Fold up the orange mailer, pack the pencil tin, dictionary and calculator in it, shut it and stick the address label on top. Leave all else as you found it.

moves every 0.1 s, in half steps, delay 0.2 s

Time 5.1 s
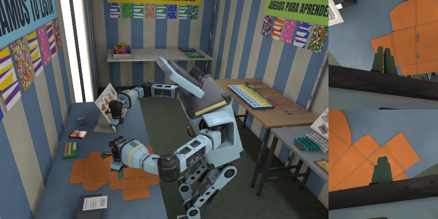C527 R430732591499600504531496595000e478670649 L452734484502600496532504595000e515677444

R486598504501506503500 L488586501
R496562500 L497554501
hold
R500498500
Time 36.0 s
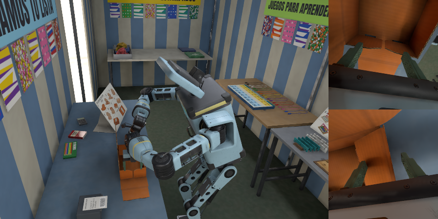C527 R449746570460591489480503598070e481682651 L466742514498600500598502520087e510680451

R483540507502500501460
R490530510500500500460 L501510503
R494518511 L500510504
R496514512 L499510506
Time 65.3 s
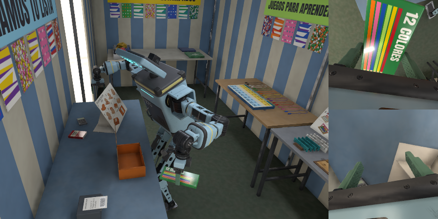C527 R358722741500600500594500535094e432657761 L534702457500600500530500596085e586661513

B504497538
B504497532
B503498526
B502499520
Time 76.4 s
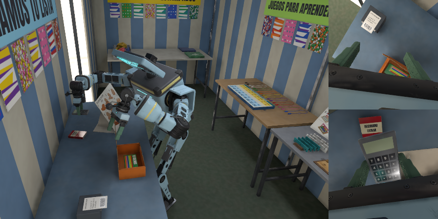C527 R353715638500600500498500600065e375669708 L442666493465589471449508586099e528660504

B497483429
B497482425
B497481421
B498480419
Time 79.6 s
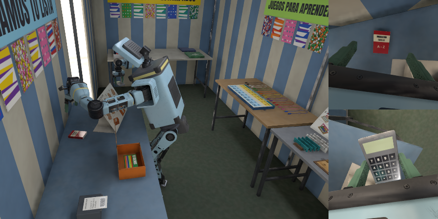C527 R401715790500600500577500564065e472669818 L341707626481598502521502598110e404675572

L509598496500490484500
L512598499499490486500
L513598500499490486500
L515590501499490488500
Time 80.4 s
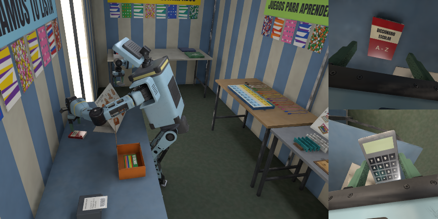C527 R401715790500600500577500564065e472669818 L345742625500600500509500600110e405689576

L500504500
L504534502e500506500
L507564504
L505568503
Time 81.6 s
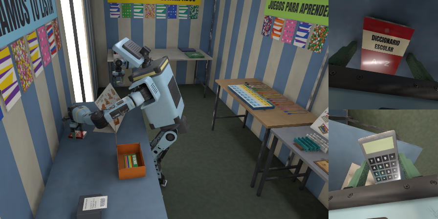C527 R401715790500600500577500564065e472669818 L346760626500600500510500599110e406696578

L500500500
hold
hold
hold
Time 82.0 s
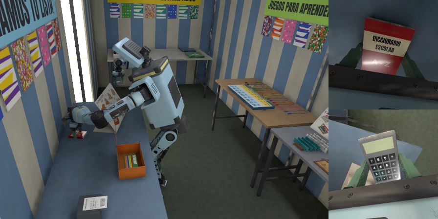C527 R401715790500600500577500564065e472669818 L346760626500600500510500599082e406696578

R505498496500498500500 L500492500
R524494472500486500500 L500454500500500500490
R546488448500474500500 L498410499
R559486436500470500500 L499388502502500501500
R557486440498472499500 L499390502501500503500e492454485
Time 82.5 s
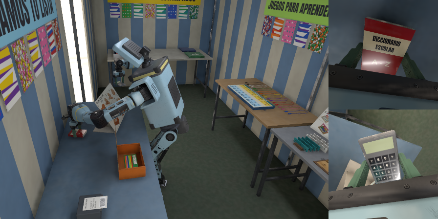C527 R405714784500600500570500571065e474669818 L346751626500600500510500599082e405692577

R536492463498482499500 L497390505502502510500e493454483
R514498487 L494390506501502514500e498458483
R503500499 L494392511504504518500e499462486
L494390511504504522500e499458486
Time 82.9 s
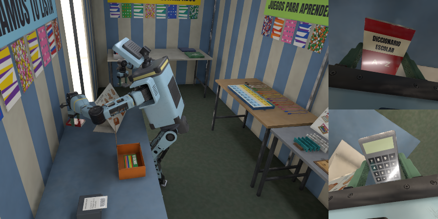C527 R413712775500600500560500580065e476669819 L345730626495600501511500599082e404685574

L494390511503504524500
L493390510504504522500
L492390511504504522500
L493390512504504522500
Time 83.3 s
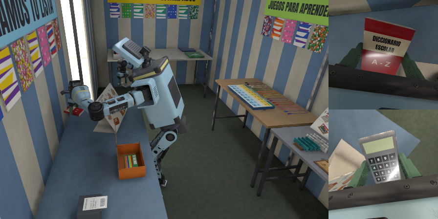C527 R413712775500600499560500580065e476669819 L344703628476597504514499599082e404675570

L493388512503504524500
L493388512503504524500
L494388511503506524500e494454506
L494396511502504522500e497454505
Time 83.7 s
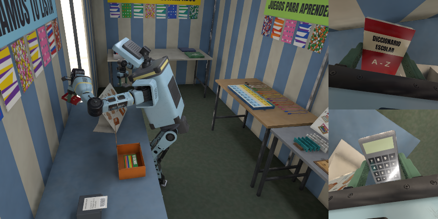C527 R413712776500600500560500580065e476669819 L343682631462592507517499599082e403669571

L497434505502502513500
hold
hold
hold
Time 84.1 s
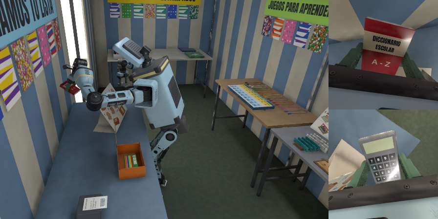C527 R413712776500600500560500580065e477668819 L342665632451587510520500598082e402660572

L500498500499500502500
hold
B499501501
B498503501
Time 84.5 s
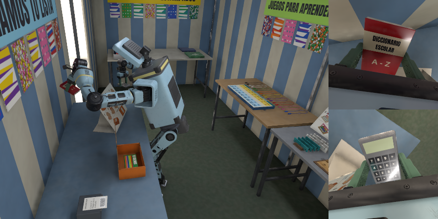C527 R413712776500600500560500580065e476668819 L342665632451586510520500598082e402661572

B496506502
B493509504
B490513506
B488516507
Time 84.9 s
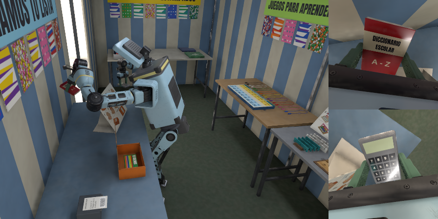C527 R414712773500600499560500580065e477668816 L343665629451587509519500598082e404661569

B486519508
B483521509
B481524510
B479526511
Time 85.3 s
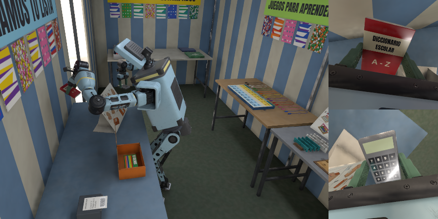C527 R415712763500600499558500582065e477668810 L348665618451587508517500599082e409661561

B478529512
B476531513
B475532514
B473534515
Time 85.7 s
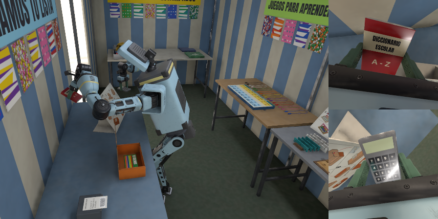C527 R420712745500600499555500584065e480668792 L358665597450587506513500599082e422661541

B472536516
B471537516
B470538516
B469539516
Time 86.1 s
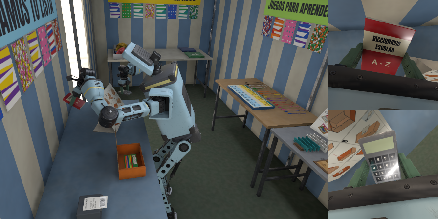C527 R425712724500600500551500586065e483668774 L371665573450587504508500600082e437661520

B469539517
B469539517
B469539517
B470539517
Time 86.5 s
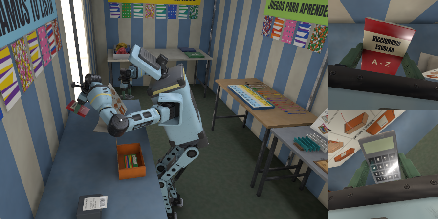C527 R432712703500600500547500588065e487668759 L384665551450586502504500600082e450661504

B470539517
B471538516
B471536515
B472535515
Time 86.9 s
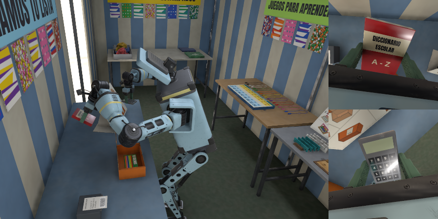C527 R441712678500600500542500591065e494668734 L402665523450587499498500600082e473661477

B474534515
B476532514
R498500499 B477530513
B478527512
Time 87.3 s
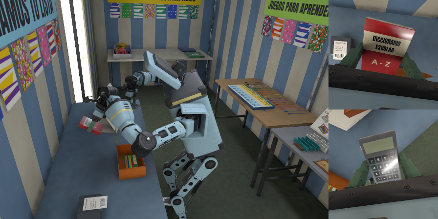C527 R449712661500600500538500592065e498668721 L415665505450586497494500600082e486661464

B480525511
B482522509
L499500502 B485520508
B487517507
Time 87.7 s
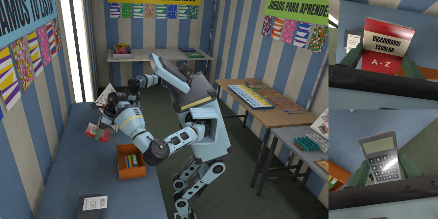C527 R456712646500600500535500594065e503668707 L428665489450586495491500600082e501661450

B489514506
B492511505
B494508504
B497505502
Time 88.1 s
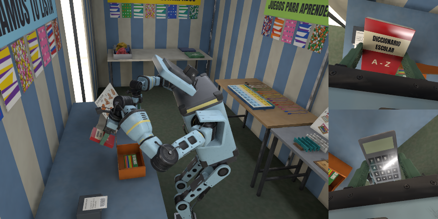C527 R461712637500600500533500594065e507668698 L436665479450586494489500599082e512661440

hold
hold
hold
hold
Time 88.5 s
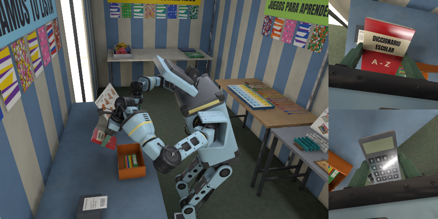C527 R461712636500600500533500595065e508668696 L437665478450587494489500599082e513661439

hold
hold
hold
R498512458500492500500 L524540506502498492500
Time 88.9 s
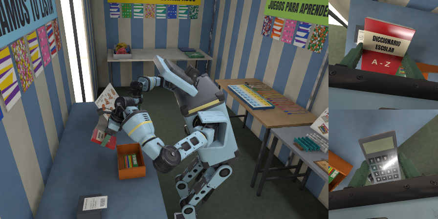C527 R461712636500600500533500595065e508668696 L437665478450587494489500599082e513661439

R496524414500482500500 L549580510505496487500
R496530393500478500500 L558598506505496482500
R493528394500478500500 L562594504507498479500
R497530396500478500500 L566592508506496476500
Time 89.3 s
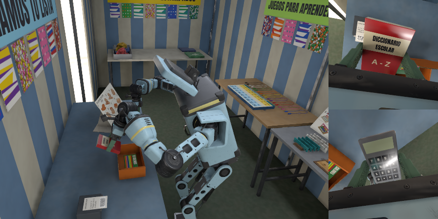C527 R460715624500600500525500597065e501671692 L444676479456589495487499599082e515665437

R496530398500478500500e440516422 L567592511506496476500e533528481
R494528397499480502500 L567590515504496475500
R495528395499480502500 L567588520504496475500
R497530396500478500500 L565586530503496472500
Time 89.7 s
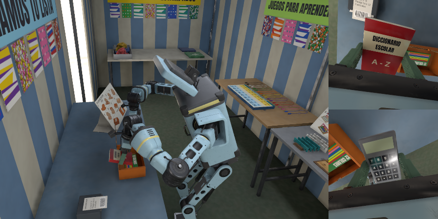C527 R459722602501600500509500600065e487675676 L458696481472596497484498599082e523672432

R496528398498478499500 L564584541503496472500
R493528399497480501500 L562578549503496474500
R494528397499480502500 L559570552502496476500
R495528395499478502500 L537542533501498485500
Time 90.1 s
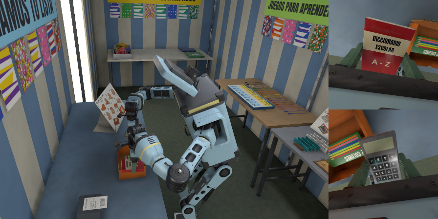C527 R458728579501600500493500600065e477679656 L471715488491600499480499598082e525679432

R497528403500480500500 L512514511
R498516440500488500500 L500500500
hold
R499500502
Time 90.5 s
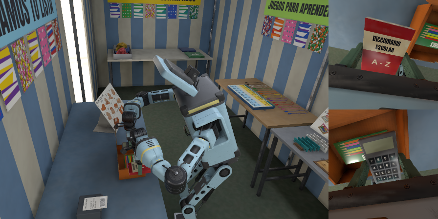C527 R457734557501600501478499598065e473682633 L478723493500600500479500598082e524684434

hold
R500500500
hold
hold
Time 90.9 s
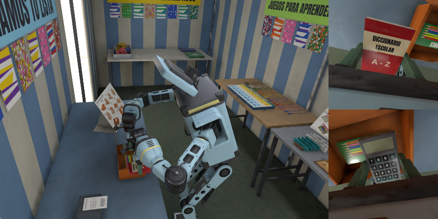C527 R457734558501600500478500598065e473682633 L478723493500600500479500598082e524684434

hold
L498500499
L498500499
hold
hold
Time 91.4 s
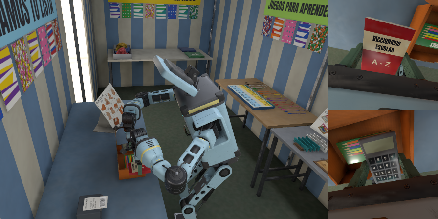C527 R457734557501600500478500598065e473682633 L477723493500600500479500598082e524685434

R492540498
R486578497
R490592497
R496582498
R500560500
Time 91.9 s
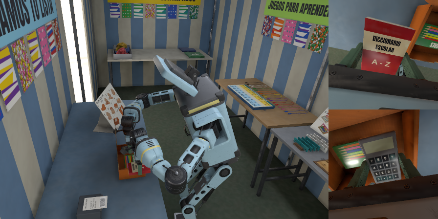C527 R455745557501600501478500598065e474688631 L477723493500600500479500598082e523685434

R500536500
R500516500
hold
hold
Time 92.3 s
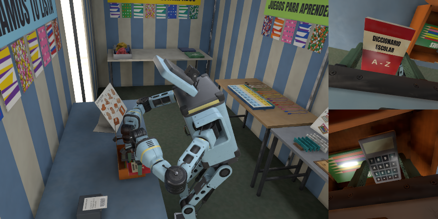C527 R454756557500600500478500598065e476692631 L477723493500600500479500598082e523684434

R500500500
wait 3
R500500500500500500514
hold
hold
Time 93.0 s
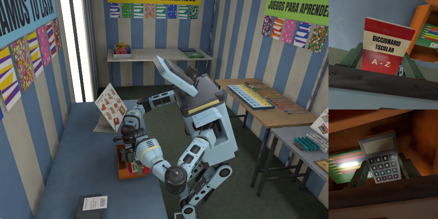C527 R454756557500600500478500598065e476692630 L477723493500600500479500598082e524685434

hold
R500484500
R499446502
R501412503
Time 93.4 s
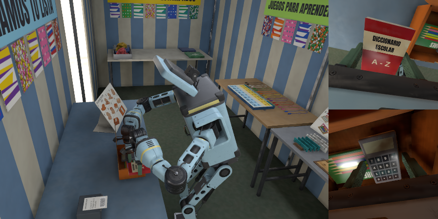C527 R454756557500600500478500598079e476692630 L477723493500600500479500598082e524685434

R510400503
R517402507500506500500 L494502515
R517408516500522500500 L482514551e456500531
R510416524500538500500 L468522585e431502554
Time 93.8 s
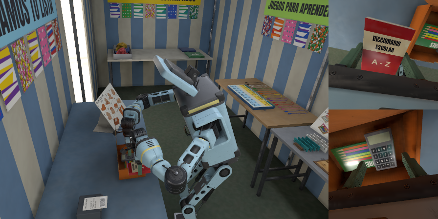C527 R455740557500600500478500598079e473685632 L477723493500600500479500598082e524684434

R503428529500548500500 L461524597e426512567
R497436530501552498500 L462524596
R497438528501554498500e497450526 L465526595
R497436528500554500500e497444526 L464526597
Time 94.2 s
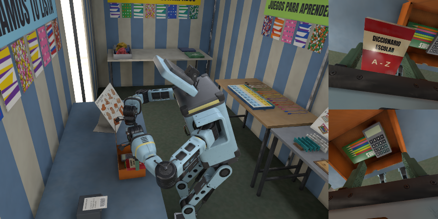C527 R458720563500600500508500600079e472676638 L471728511501600499479501598082e508687448

R497436528500554500500e500444525 L462524596
R497438530501554498500e503444524 L468520581
R496436529500554500500e506444523 L484508543
R497448523500546500500e507454522 L496504512
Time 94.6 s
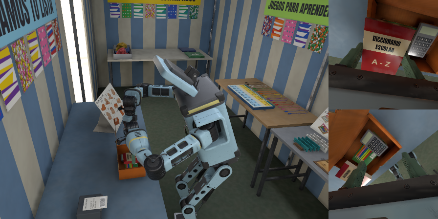C527 R457707569500600500546500589079e472663644 L463733531501600500479501598082e497691466

R501472512500524500500 L501500498
R501492503 L501498498500498500500
L500498500
hold
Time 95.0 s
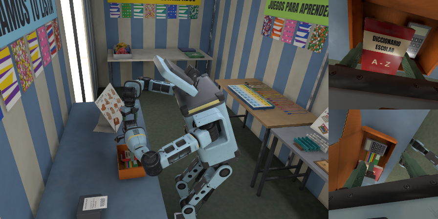C527 R457698573500600499568500574079e473657647 L462734535500600500479500598082e497691467

hold
hold
hold
hold
L491538500500502500500
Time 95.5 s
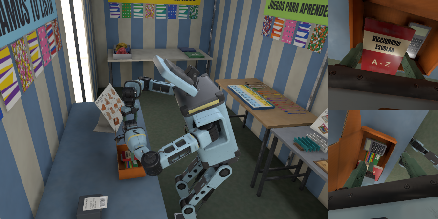C527 R456698573500600499567500574079e473657647 L462734535500600500478500598082e497691467

L484578500500504500500
L489594499
L496582498
L501560498
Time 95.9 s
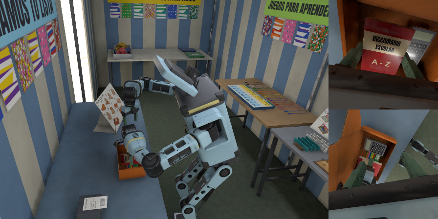C527 R456698573500600499567500574079e473657647 L460747535501600500480501598082e498697469

L500536500
L500516500
hold
hold
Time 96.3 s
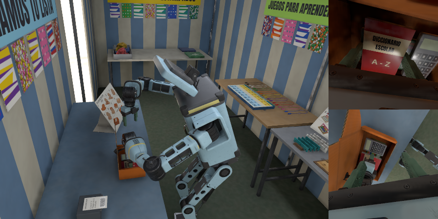C527 R456698573500600499567500574079e473657647 L460756535500600500480500598082e500700469

R500500500500502500531 L500504500500500500514
hold
hold
hold
hold
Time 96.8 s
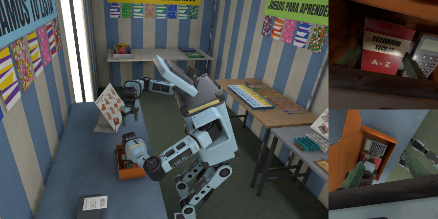C527 R457698573500600499568500573102e473657647 L460756535500600500480500598095e500701469

hold
R495482493500504500500 L500474500e493482496
R488448480496512498500 L500428500e486462492
R478424470494522499500e503440474 L504394500e482454491
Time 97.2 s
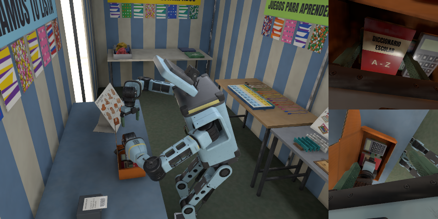C527 R456697572500600499569500573110e473657647 L460755535500600500480500598096e500700469

R468422467494532499500e504434468 L516390500e485456490
R455440469496538500500 L530406482498496499500e495450470
R440466472498544499500 L542430447498490499500e514448440
R426488476503546499500 L548456419499486497500e537462418
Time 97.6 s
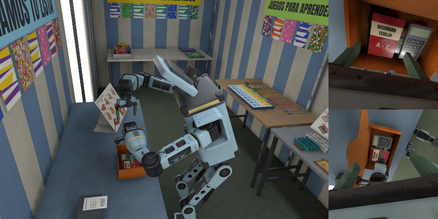C527 R449681566500600495583502556110e473645639 L463733533500600500479500598096e497689465

R417498476509544500500 L547470403501484498500
R432498482509532500500 L535472396501480498500
R465502493506514501500 L522478391499478497500
L502480390498478499500
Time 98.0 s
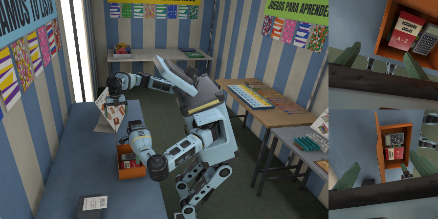C527 R434680561501600499596499528110e473643626 L472724514500600500467500594096e508683447

R499500502 L485484392498476499500
R500500500499500502500 L465486395498472499500
L445490403498470499500
L427494416500470500500e500484496
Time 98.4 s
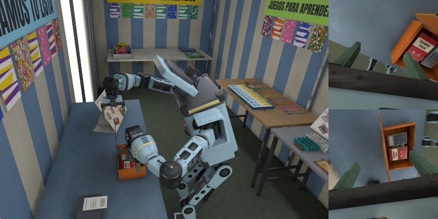C527 R433680561500600500596500527110e473643625 L471721494501600499453501588096e518680437

L412498430500470500500e480490512
L399502451499468502500e456494531
L391504475497464501500e437494550
L391506505497462501500
